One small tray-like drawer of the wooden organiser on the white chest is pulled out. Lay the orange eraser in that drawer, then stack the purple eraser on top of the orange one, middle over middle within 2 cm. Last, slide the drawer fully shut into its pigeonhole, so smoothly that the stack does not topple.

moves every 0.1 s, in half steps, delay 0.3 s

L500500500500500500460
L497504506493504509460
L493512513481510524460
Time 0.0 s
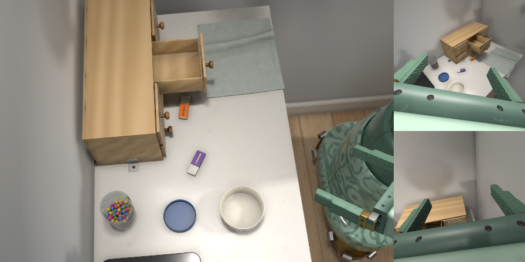C566 R501676446403522501500495600110e603715465 L549689312424533556564531570110e647641246

L486520519468516543472
L479528524456522558500
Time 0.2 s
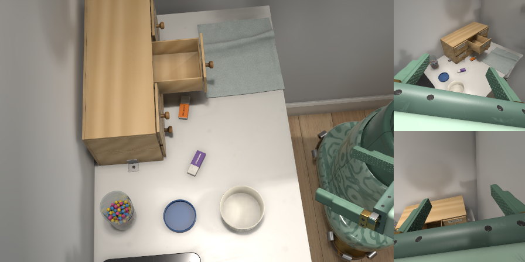C566 R501676446403522501500495600110e603715465 L549689313424533556564532570089e647641246

L477534532445524569500
L474536536438522576500
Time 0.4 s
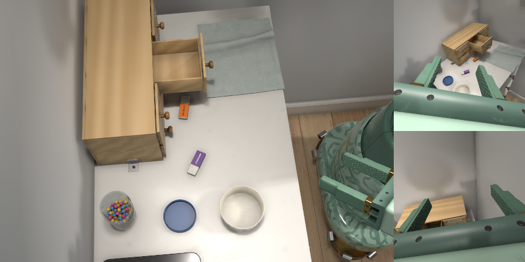C566 R501676446403522501500495600110e603715465 L548691314423529557563545563051e646643246

L474536536434520580500
L475536534432518580500
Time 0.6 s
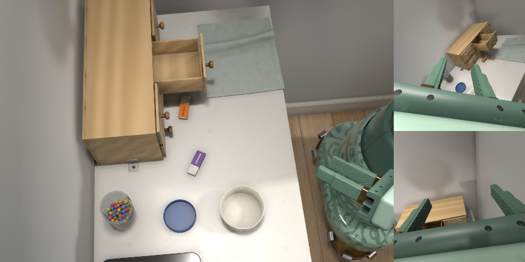C566 R501677446403522501500495600110e603715465 L546694317422521559554570547046e642649246

L476536534432518578500
L478536534430520575500
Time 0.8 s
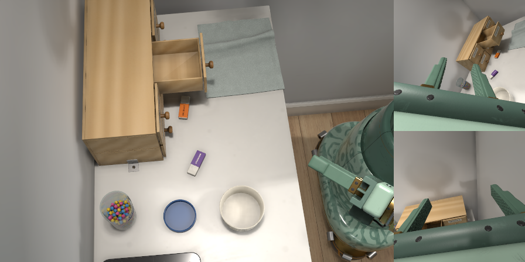C566 R501677446403522501500495600110e603715465 L543698321422512562532592523046e638657247

L478536534428520575500
L479536532428522575500e456530522
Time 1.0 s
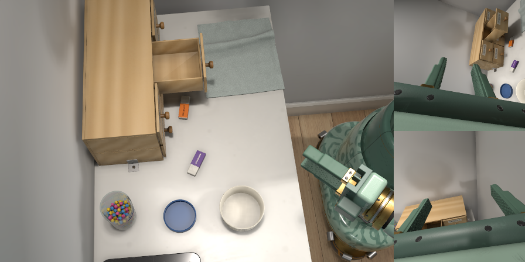C566 R501677446403522501500495600110e603715465 L540702325424505565503600497046e633665249

L481534530430526573500e452516519
L481534530428528573500e450510519
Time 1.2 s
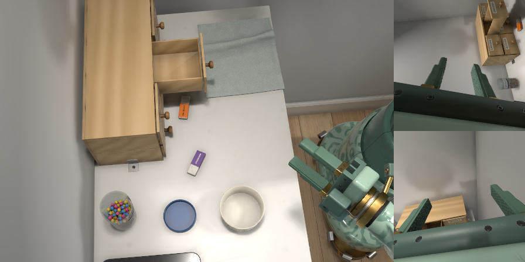C566 R501676446403522501500495600110e603715465 L537707329429501570473592471046e630672251

L481534530432530574500
R502498500 L483532528434534574500
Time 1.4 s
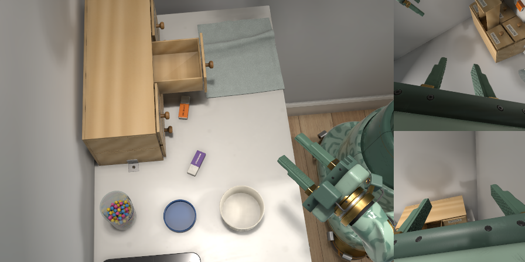C566 R501676446403522501500495600110e603715465 L535711332435501576446570453046e625675254

L483532526436538576500
L484530522440540576500
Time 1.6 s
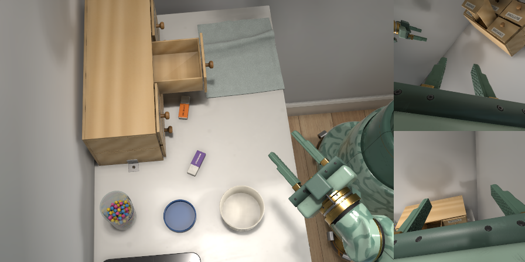C566 R501677446403522501500495600110e603715465 L533714336443505582425538446046e619677256

L484530522446542579500
L484528520450544581500
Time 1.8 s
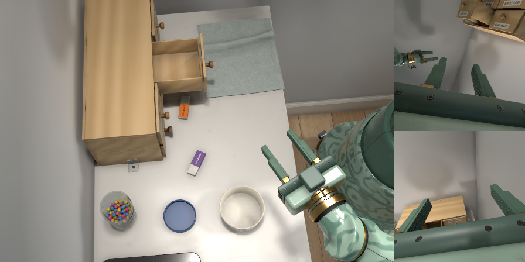C566 R501676446403522501500495600110e603715465 L531718339453511588412501453046e614678259

L484524518451542584500
L482522518455542586500
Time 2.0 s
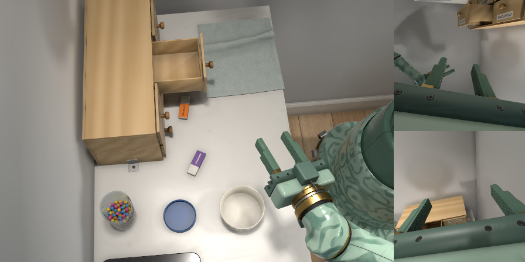C566 R501676446403522501500495600110e603715465 L529722342463517591411465471046e608678261

L482520516459540588500
L480520514461540591500
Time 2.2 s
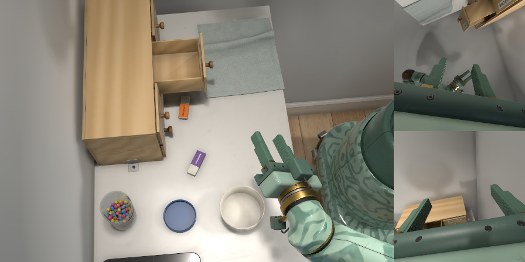C566 R501676446403522501500495600110e603715465 L527725344472524593424435495046e603679265

L479518512463538591500
L479514510465536591500
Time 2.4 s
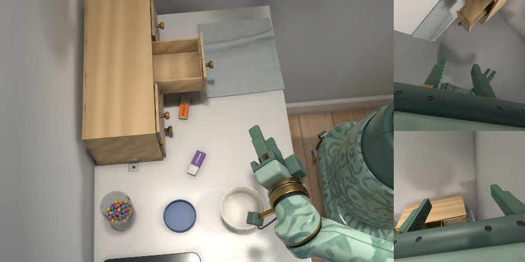C566 R501676446403522501500495600110e603715465 L525727346478531592451415517046e599679268

L481514508463534593500e493500507
L479510508461532593500
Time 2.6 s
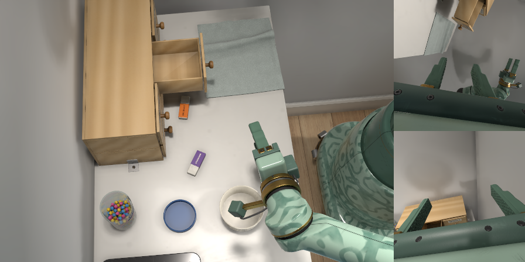C566 R501676446403522501500495600110e603715465 L523729347480537591486407535046e596680271

L479508506461528587500
L479506504462526577500
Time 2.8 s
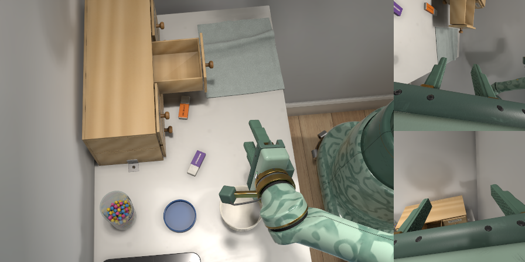C566 R501676446403522501500495600110e603715465 L520731348479542588524415547046e594681273

L484504502468522561500
L490502501475516546500
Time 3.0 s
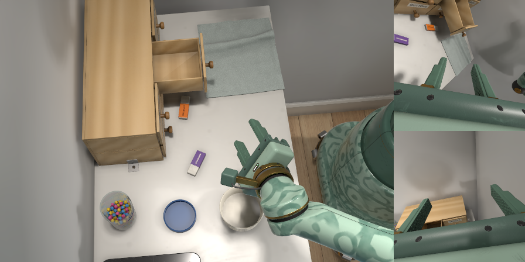C566 R501676446403522501500495600110e603715465 L518732349474547584557437553046e594681274

L494502499485510527500
L498500500495504510500
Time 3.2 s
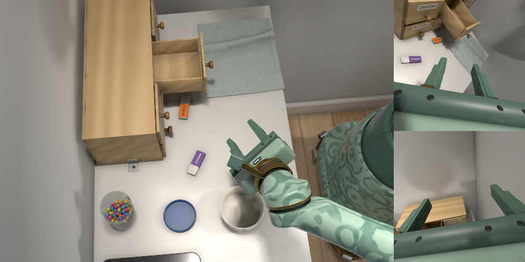C566 R501676446403522501500495600110e603715465 L516733349468550580576463553046e594681274

L500498500500500502500
hold
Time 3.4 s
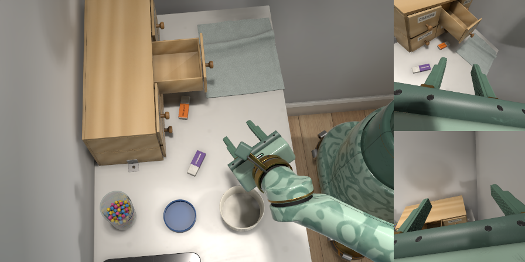C566 R501676447403522501500495600110e603715465 L515733350465552578583480551046e594681274

L502500500
hold
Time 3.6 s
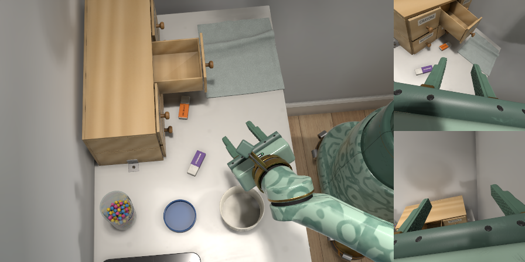C566 R501676446403522501500495600110e603715465 L514733350464552578584482551046e594681274

hold
L502500500
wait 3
L502498500
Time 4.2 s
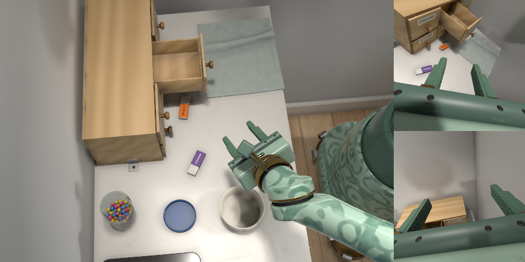C566 R501676446403522501500495600110e603715465 L515734350464552578584482551046e594681274

R500498500
Re492506499 Le496500496
Re488512497 L500498500e497502492
Re484514496 Le497506492
R502496500e482514496 Le497508492
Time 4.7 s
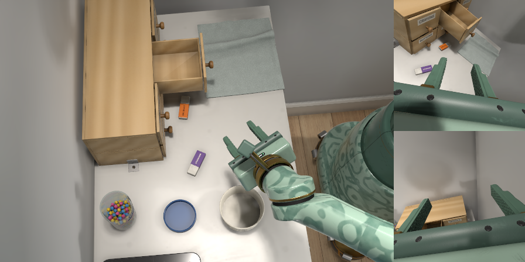C566 R501676446403522501500495600110e603715465 L515733350464552578584482551046e594681273

Re480516496 Le497508490
Re477518494 Le497510488
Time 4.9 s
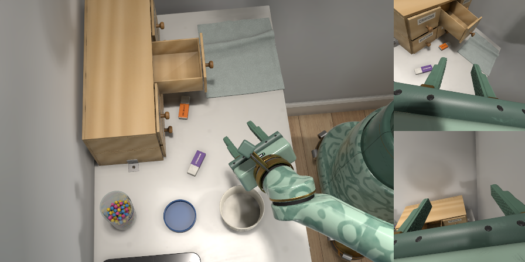C566 R501677446403522501500495600110e601716465 L515734350464552578584482551046e594681273

R500498500e473520493 L502498500e497512488
Re471522493 Le497514488
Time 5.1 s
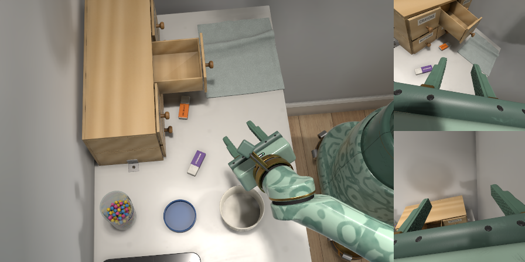C566 R501676446403522501500495600110e600718465 L515733350464552578584482551046e594682272

Re467522491 Le495514485
Re465524488 Le495516485
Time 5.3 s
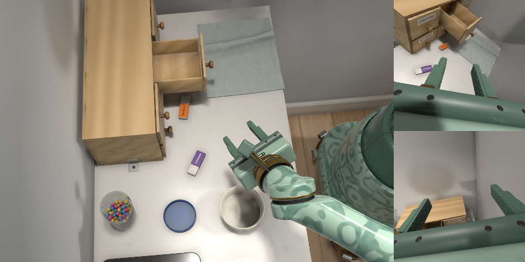C566 R501676447403522501500495600110e597720464 L515734350464552578584482551046e593683270

Re463522488 Le495516485
Re461522488 Le495518485
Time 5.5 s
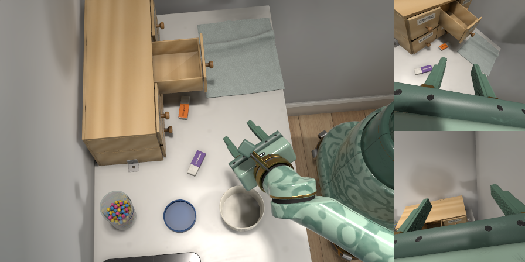C566 R501676447402522501500494600110e594722463 L515733350464552578584482551046e593685269

R502496500e459520488 Le495518487
Re459520486 L502498500e495518487
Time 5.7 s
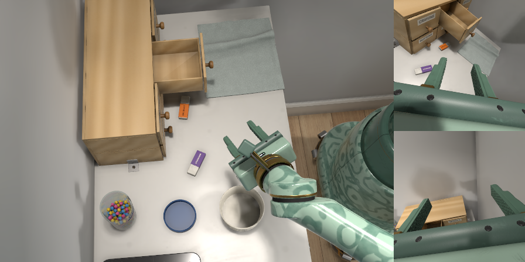C566 R501676446403522501500494600110e590725462 L515733350464552578584482551046e593686267

Re459518486 Le495518487
Re459518486 Le495520487
